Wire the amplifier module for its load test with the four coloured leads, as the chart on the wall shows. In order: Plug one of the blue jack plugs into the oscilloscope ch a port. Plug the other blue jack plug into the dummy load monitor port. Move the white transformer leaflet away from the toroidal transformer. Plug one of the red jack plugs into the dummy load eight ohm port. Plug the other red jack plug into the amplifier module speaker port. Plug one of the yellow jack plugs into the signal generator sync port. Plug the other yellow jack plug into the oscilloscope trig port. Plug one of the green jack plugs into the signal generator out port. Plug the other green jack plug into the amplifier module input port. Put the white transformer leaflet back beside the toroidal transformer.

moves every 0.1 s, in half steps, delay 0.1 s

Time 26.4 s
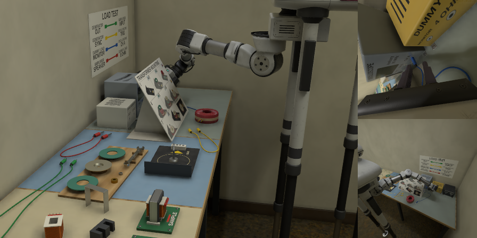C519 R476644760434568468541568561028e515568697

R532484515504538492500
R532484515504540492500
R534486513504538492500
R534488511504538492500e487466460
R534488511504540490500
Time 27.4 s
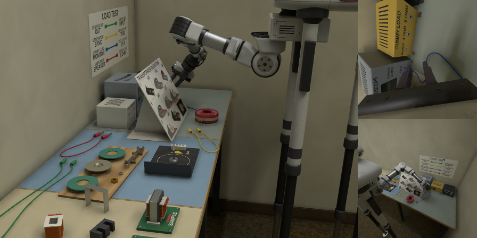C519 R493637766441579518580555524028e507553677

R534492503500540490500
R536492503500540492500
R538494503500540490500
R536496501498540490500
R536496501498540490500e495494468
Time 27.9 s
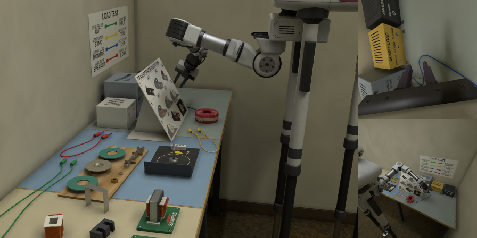C519 R502635767458583536588547494028e503554665

R538496499496540490500
R536496497496540490500
R536496495496540490500
R536498495496540492500
R536498491494540492500e496500478
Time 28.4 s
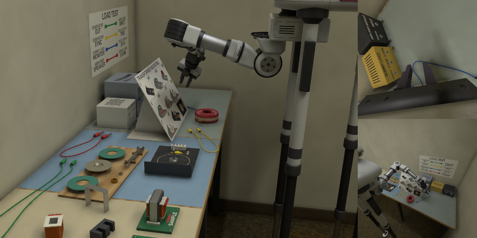C519 R511634766479587545584539463028e502553658

R536500487494540492500e496502480
R534500483494540492500
R534504481492540494500
R532504479492540494500
R532504477492540494500
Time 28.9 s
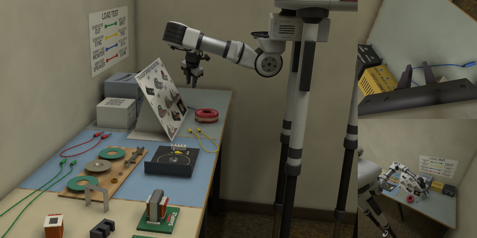C519 R520634762500590544568532434028e501555652

R531504475492540494500
R531504475492540496500e496518494
R531504475490540496500
R531504475490540496500
R529506475490540496500
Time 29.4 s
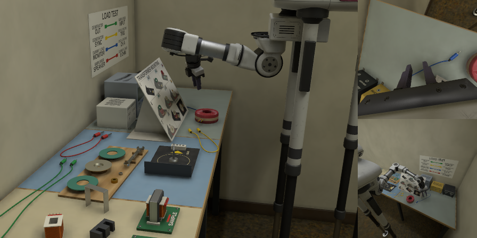C519 R528635756518592534543523413028e499560650

R527508475490540496500
R523510472490540496500e498518510
R521512472490542496500e500516516
R517516472490542496500e500520518
R515520472490540494500e498528516
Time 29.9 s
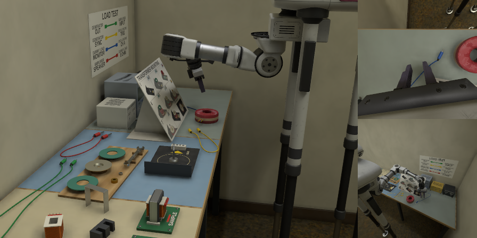C519 R534637749531593517510515402028e498566652

R509522472490540494500e500524520
R507524470488540494500
R503526468488540494500
R501524466488538494500
R499528464488538494500e502516520
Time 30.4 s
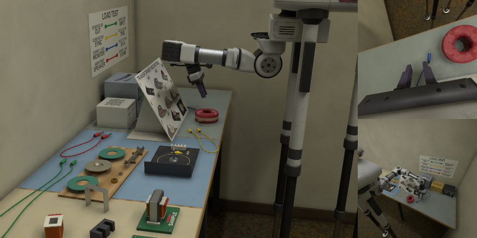C519 R536644741540592494473505404028e498574657

R497526466488536494500
R495522472490530494500
R496516480492520496500
R498510488496512498500
R498504496498504500500
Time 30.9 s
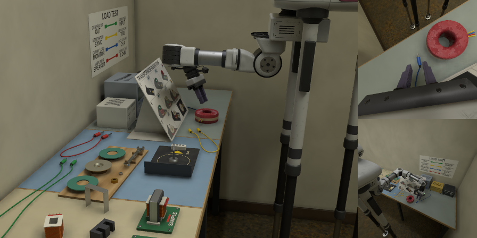C519 R535648735541589479453500412028e499577660

hold
hold
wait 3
R510522494
R516544490500502500500e500518498
R518552488e500520500
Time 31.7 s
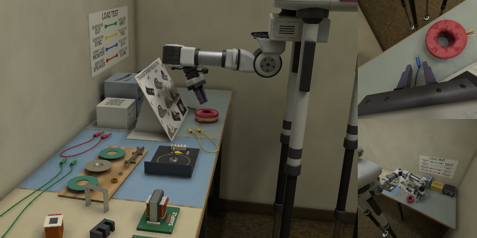C519 R536650734540589478452500412028e499578660

R510544492
R506534496
R502526500
R500516500
R500506500
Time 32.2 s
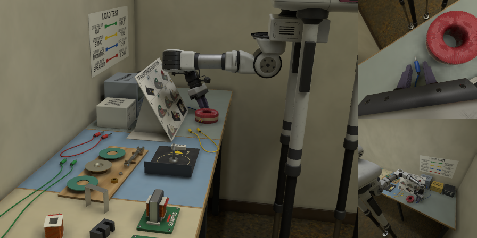C519 R538660733540589478451500413028e499583661

hold
R500500500500500500472
hold
hold
hold
hold
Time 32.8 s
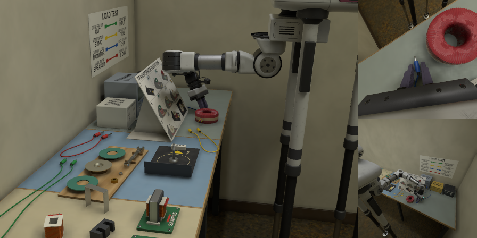C519 R538661733540589478451500413012e499583661

hold
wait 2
R502472508500494502500
R504444518502486504500e498466500
R503438530502474504500e498462498
R503452538502464504500e500468498
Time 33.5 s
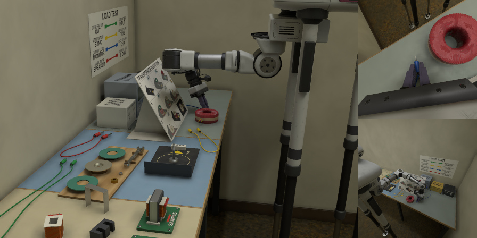C519 R539656734540589480455500411010e499580661

R503462544504460504500
R501466542504460506500
R499464540502458506500
R497468536502458504500e502470500
R495470536504458504500
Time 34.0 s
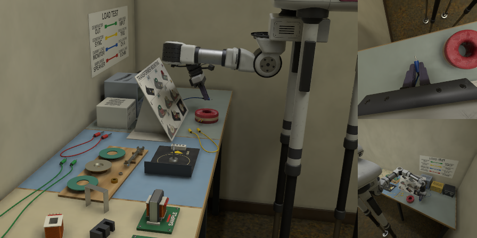C519 R539646744540592495487500401011e499574660

R493472534504458504500
R491474532502458502500
R489476532502460502500
R487482530502460502500e504472500
R485486530502458502500
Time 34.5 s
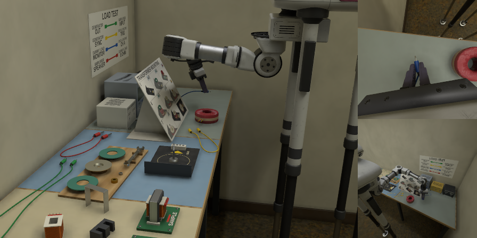C519 R537639752536593510523502403011e499568659

R483490530502458500500
R481494530502458500500
R479496528502460500500
R479498528502460500500e504478502
R479498528504458500500e506474506
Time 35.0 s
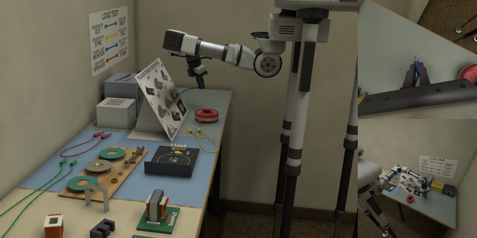C519 R533636760529593523556503417011e500563659

R477500530504458502500e508472510
R477502528502458500500e508478512
R475500528502460500500e508476510
R475500526502460500500
R476500524504458502500
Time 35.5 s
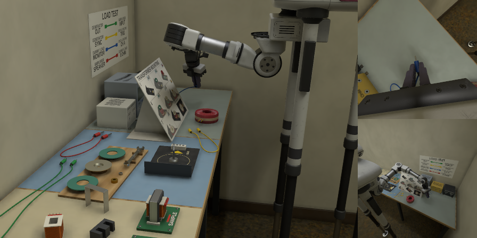C519 R527637767518592534581505442011e502557662

R476500520502458500500
R474500517502458500500e508484512
R472500515502458500500e504496510
R470500511502458502500e502498506
R468498507502460502500e498508502
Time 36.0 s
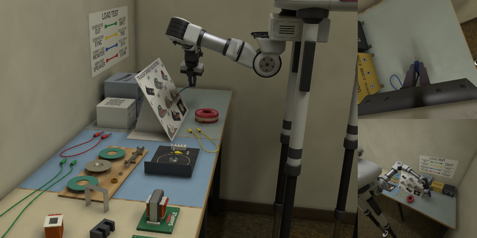C519 R520637772504592539597506475011e503553665

R466498505502460502500e498508502
R466500503502458502500
R466500503502458502500
R468500501502458502500
R466498501500458502500e504500514
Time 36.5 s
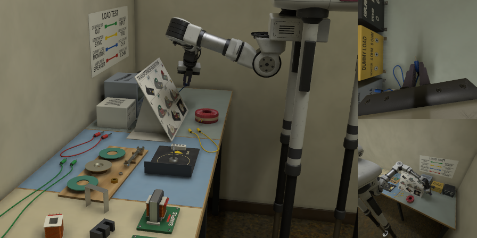C519 R512637773488591539599508510011e504553666

R466498501500458502500e498516510
R466500501500458502500e500514514
R466502499502458502500e504506518
R468502499502460504500e508496522
R468504499500460502500e508498522
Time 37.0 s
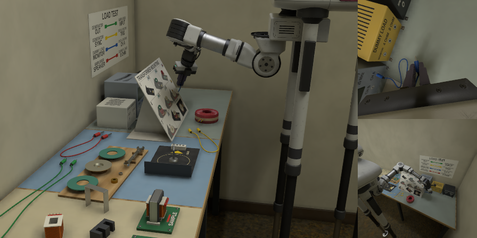C519 R504637773473591533589510545011e504554670

R466508499500458502500e509500526
R468514497500458502500e509504528
R468516497500458504500
R468516499500460502500
R468520499500460502500
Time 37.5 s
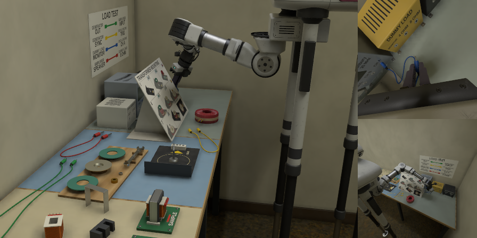C519 R495639773461590521567512573011e506555676

R470520497500460502500
R470522497498458502500e513516536
R468520497498458502500
R468522497500460502500
R462530497500466502500
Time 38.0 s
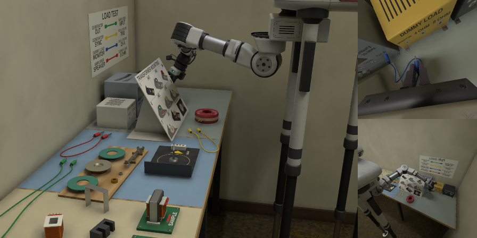C519 R488644772455589505537513592011e509560685

R454534499500472502500
R454534503498484502500
R458530503e506522514
R474518501
R490506500502500500500
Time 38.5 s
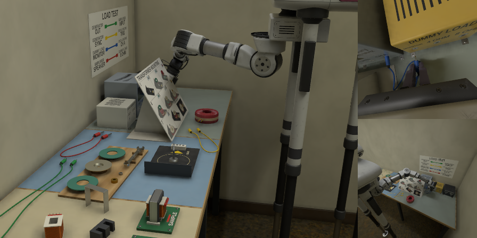C519 R477652772454588495517515597011e510568691

hold
R500500500
hold
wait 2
R494502504
R488502510498500500500
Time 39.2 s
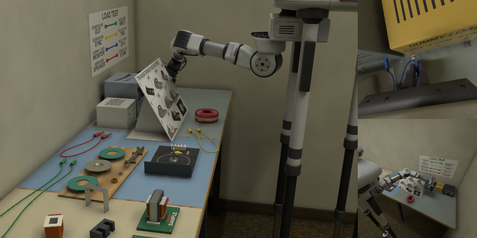C519 R476653772454588496517514598011e510568691

R484502510
R486502508
R486500504
R488498504
hold
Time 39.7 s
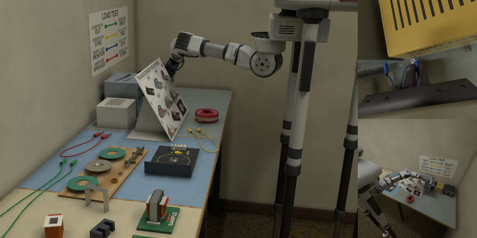C519 R473653774454589494517515597011e511571693

R494500502
R496500502
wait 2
R488500504
R482500506
R478500506
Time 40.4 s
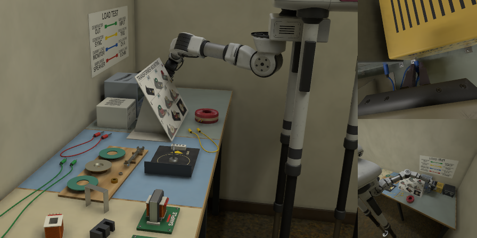C519 R472653774454589494517515597011e512571693

R476500506
R476500506
hold
hold
R496500502
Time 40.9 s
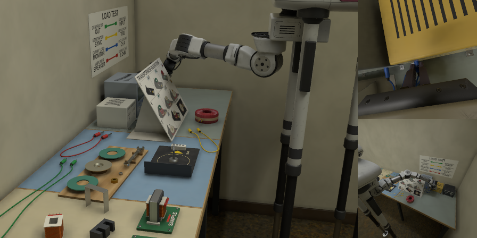C519 R470653774455589494517516597011e512573694

R504500500
R506500500
hold
hold
R502500502
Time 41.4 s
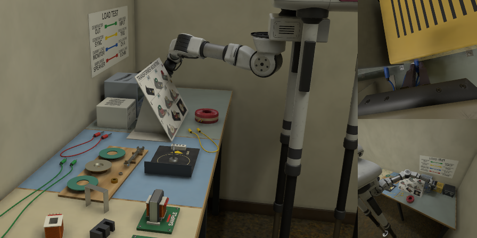C519 R470653774453588495517515597011e511572693

R500500502500500500518
hold
R500500502
hold
hold
hold
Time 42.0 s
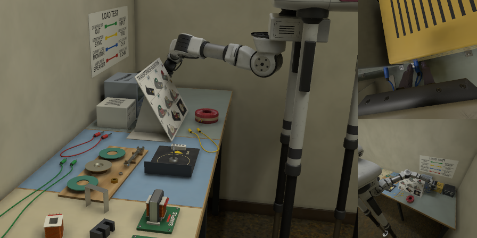C519 R470653775453588495517515597029e512572693

hold
hold
R508464500502504498512e496470490
R516430502502512496500e492450478
R514402504504524494500e487436460
R508402502506532492500e483442448
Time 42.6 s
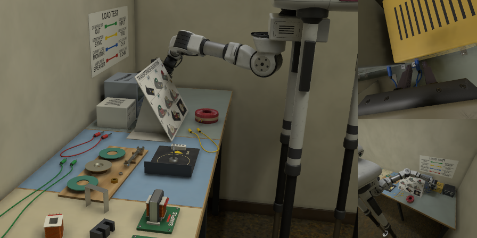C519 R472644775455589498523513597035e510564689

R500398500508538490500e481444440
R496400498508540490500e483454438
R496402492508540490500e483462436
R496406486510540490500e483468434
R501410474512540490500e484470422
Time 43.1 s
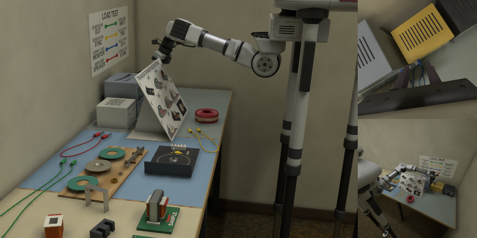C519 R472622775463592516550505586041e507554677

R505414460512538490500
R507422448514538490500
R505430438516536488500
R497446428516536486500e484514398
R488456420514536486500e488524400
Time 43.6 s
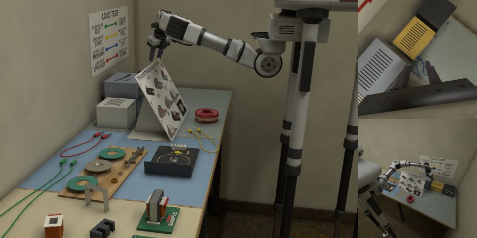C519 R473601764480591537576490565041e503550654

R484468414512538486500e492536404
R484476408512538486500e494546414
R488486406510536484500e498552420
R490492404510536484500e499552432
R494496402508538482500e501548444
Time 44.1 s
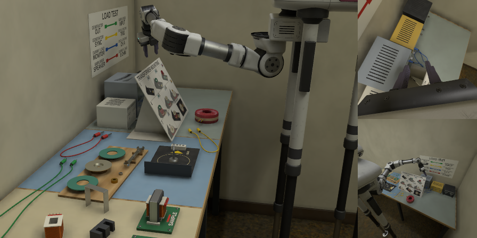C519 R470592742505586550590474536041e501559631

R494500400506538482500e503544454
R496500400504538482500e503538466
R496502400504536484500e503532472
R496502402502536484500e504524478
R496502406500534484500e502516488
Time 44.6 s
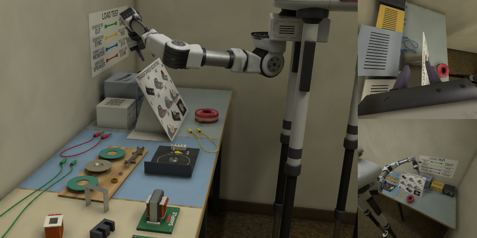C519 R469592718533580550591459504041e502569619

R498502422500528486500e500508494
R497500444498520490500e498506502
R499500470498512494500e500502502
hold
hold
